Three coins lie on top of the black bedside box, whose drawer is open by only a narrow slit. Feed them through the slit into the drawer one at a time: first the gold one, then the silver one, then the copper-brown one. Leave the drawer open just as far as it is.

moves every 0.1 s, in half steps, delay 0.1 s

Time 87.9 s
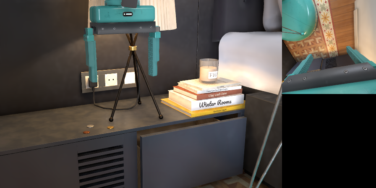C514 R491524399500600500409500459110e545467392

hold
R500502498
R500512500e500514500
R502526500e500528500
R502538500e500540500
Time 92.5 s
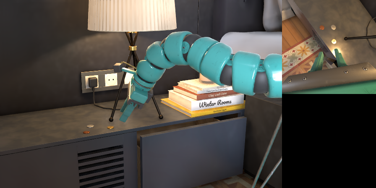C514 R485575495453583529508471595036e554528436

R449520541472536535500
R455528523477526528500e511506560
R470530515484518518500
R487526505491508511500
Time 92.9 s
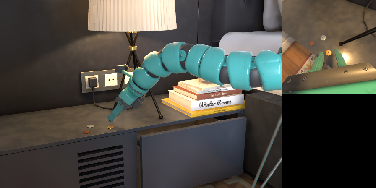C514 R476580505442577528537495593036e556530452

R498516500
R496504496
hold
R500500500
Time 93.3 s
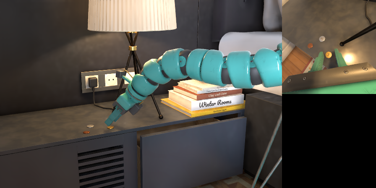C514 R474584506440575527541500591036e557531455

hold
hold
R498500498
R496504498
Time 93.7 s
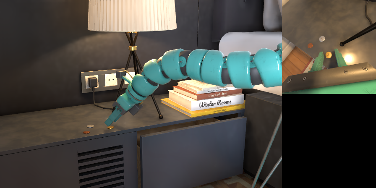C514 R474584506439575527541500591036e557531455

R494508497
R494508497
R496506500
R496506500
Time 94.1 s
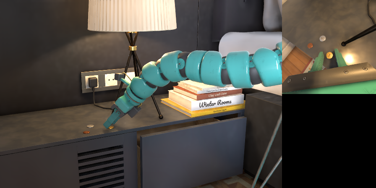C514 R473586505439575527541500591036e557531456

R496508498
R498508498
R500508498
R500498500
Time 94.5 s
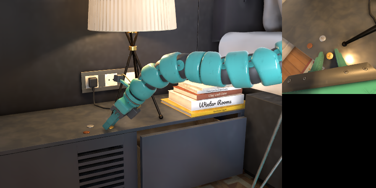C514 R472587505439575527541500591036e557532456

hold
hold
R500500498
hold
hold
R500498498500500500484
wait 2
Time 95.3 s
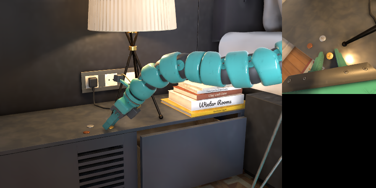C514 R472587505439575527541500591036e557532456

hold
hold
R500500500500500500497
R500498500
R500492500
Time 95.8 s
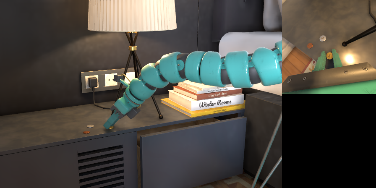C514 R472587505439575527541500591022e557532456

R500484500
R504474498
R508466499
R504474500
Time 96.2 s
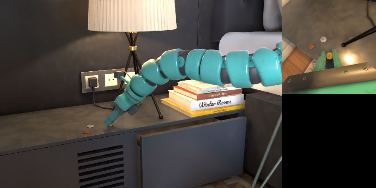C514 R473583505439575526541501591022e557531455

hold
hold
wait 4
R500496498
hold
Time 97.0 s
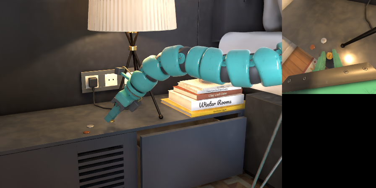C514 R473581505439575527541500591022e556530454

hold
hold
R520482500517486492500
R540470501534470482500
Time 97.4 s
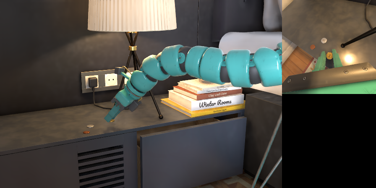C514 R474580505440575527540499592022e556530454

R554472500548456471500
R558478505559446462500
R558488505563440457500
R552498504562438453500
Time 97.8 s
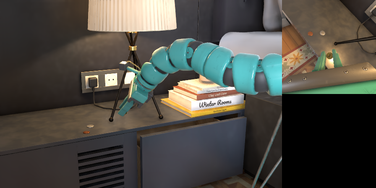C514 R485574505445576535502460591022e557530443

R550506504560436446500
R546506505559434444500
R544510503555434444500
R544510501549434441500
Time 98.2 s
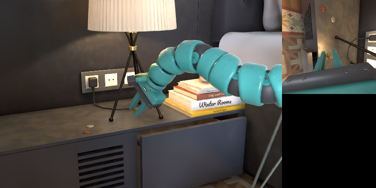C514 R495575506455578544445437555022e559535436

R543512497545432437500
R541512497543432437500
R539516496539432436500
R537524496535436438500
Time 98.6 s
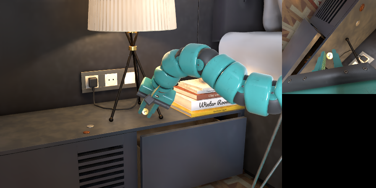C514 R503577506465579550410456506022e562540435

R531538495526446449500
R523548497517460460500
R514548498509478477500
R506536499505490491500
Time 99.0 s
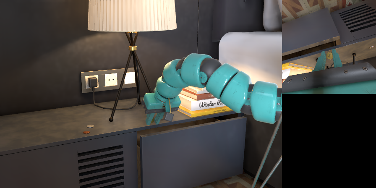C514 R510586505475581554408497462022e566546436

R502522500
R500510500500500500517
R500504498500500500500
hold
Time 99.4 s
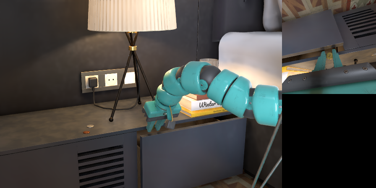C514 R510591505476581554409500459022e568548436

hold
hold
hold
hold
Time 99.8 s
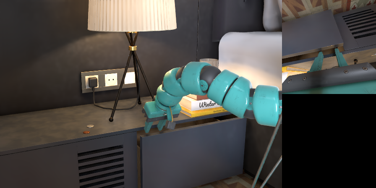C514 R510591505476580554409500459039e568549435

hold
hold
hold
hold
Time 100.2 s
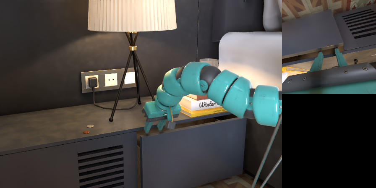C514 R510591505476580554409500459039e568549435

R496470500497506506500
R488442501494516515500
R474436501486536537500
R460448499476554556500
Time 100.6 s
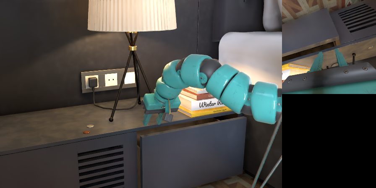C514 R509585505474580554407494464039e566546435

R452464499468564565500
R448478500462568566500
R443486502456568567500
R437486503454566567500
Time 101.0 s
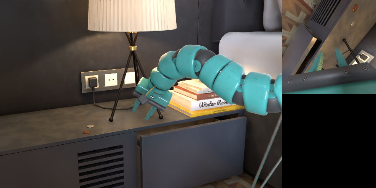C514 R498577505461578550418446520039e561540434

R432488500450564565500
R425486502447562562500
R424490499441558558500
R419492501439558555500
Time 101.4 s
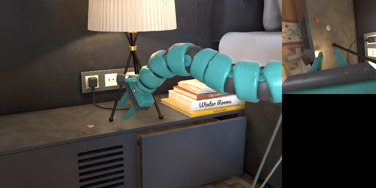C514 R483575506448574543469437571039e556534439

R417496501436556553500
R417500505434552549500
R421512505441544540500e481482582
R427522508450534531500e469486577
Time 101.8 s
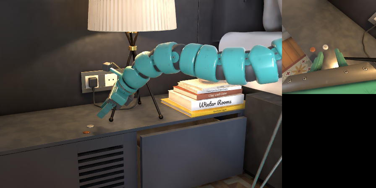C514 R465576507437571533521475595039e553528454

R445528508465522520500e469484559
R467536508481514512500e475482541
R485530504e483492522
R498520502498502502500e493504507
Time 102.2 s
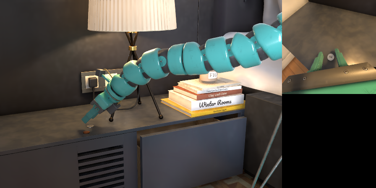C514 R455583508433569527538500593039e546524466

R502506502e500504502
R498502498e498500500
Re498496502
hold
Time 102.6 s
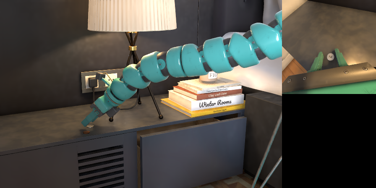C514 R454585508433569527538500593039e546525467

hold
hold
hold
R502500500
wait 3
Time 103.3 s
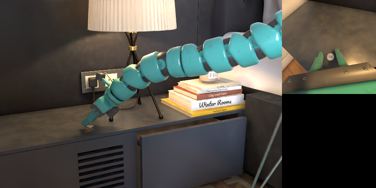C514 R454585509433569528538500593039e546525467

R504502500e502508498
R506508499e505514494
R506510499e502512496
R502506500e500506498
Re498502500
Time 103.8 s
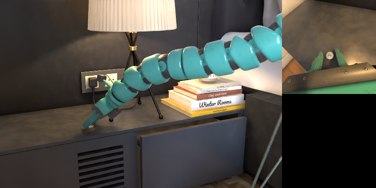C514 R455586509433569527538500593039e546527466

hold
hold
R500500500500500500484
hold
hold
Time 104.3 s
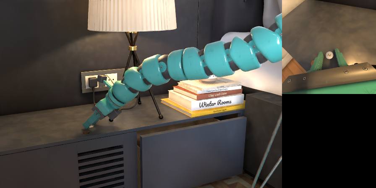C514 R456587509433569527538500593039e546527466

hold
hold
R500500500500498500497
R500500500500500500496
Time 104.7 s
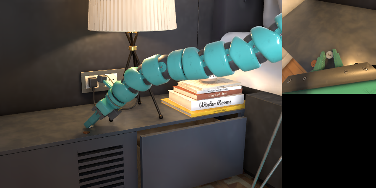C514 R455587509433569527538500593025e546527466

R500500500500500500500
hold
R500494498
R500486498
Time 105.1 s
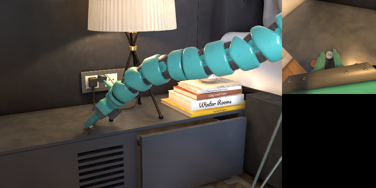C514 R455587509433569527537500593024e546527466

R502472500
R506466499
R506478499
hold
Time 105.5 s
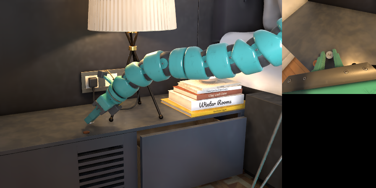C514 R456582509433569527537500593024e547528464

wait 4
R500498498
hold
hold
hold
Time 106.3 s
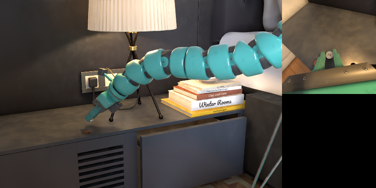C514 R456581509433569527537500593024e548528464

R525486493513490493500
R552474488528480485500e532526451
R572470488543468475500
R587434492567452463500
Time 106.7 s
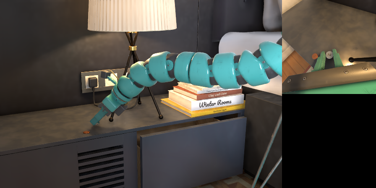C514 R462586506436572527533494594024e550533461

R610404492590428448500
R614404487609408424500e525498408
R607410476615392410500e477458348
R618418487609388412500
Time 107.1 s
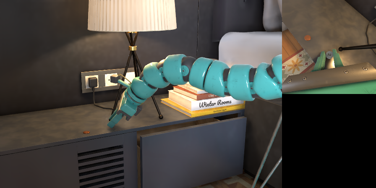C514 R475585506442575533505463593024e560540459

R636424509606384403500
R647432531600382399500
R643456532586388397500
R621486520570396399500
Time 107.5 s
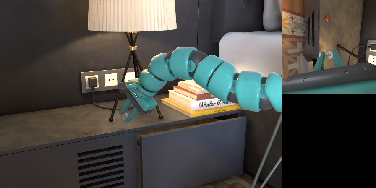C514 R490578504454578542438438548024e559541442

R590510508553406409500
R558520503534424427500
R540534501522440444500
R532546500515452457500
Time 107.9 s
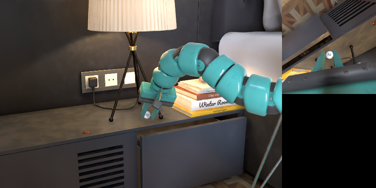C514 R507580505474584548404483478024e564542441

R520546500509470475500
R508538499503486488500
R504524500
R502512500500500500511
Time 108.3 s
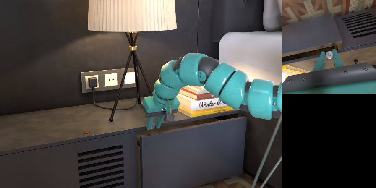C514 R510590505479585548409500459024e567546443

hold
hold
R500500500
hold
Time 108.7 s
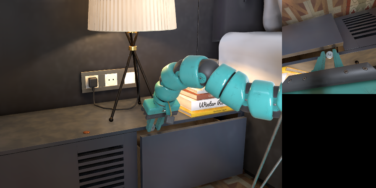C514 R510591505479585548409500459031e568547443

hold
hold
hold
hold
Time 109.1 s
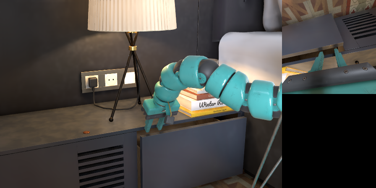C514 R510591506479585548409500459035e568547443

hold
hold
R496470500499506506500
R488444499496516514500
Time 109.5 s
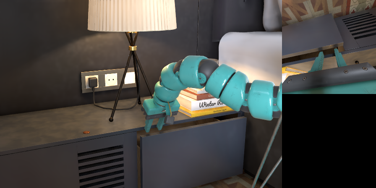C514 R510590505479585547408499460035e568547443

R472438497488536531500
R456446497480556548500
R446462496471568559500
R444478496467572563500
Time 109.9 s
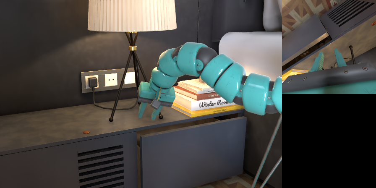C514 R503579505470583547405471491035e563542441

R440486493461570562500
R435488489457568562500
R429492484453566559500
R426492481449566557500
